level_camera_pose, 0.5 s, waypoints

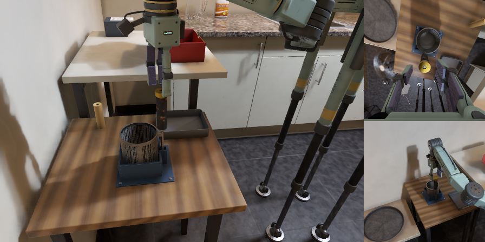R -39 228 500, 0 100 0, -39 0 92, 55. Base. Camera 479, 2 55 83, 100 -3 0
R490557375500600500461500592055 B500500500

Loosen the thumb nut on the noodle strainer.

R490561375500600500461500592037
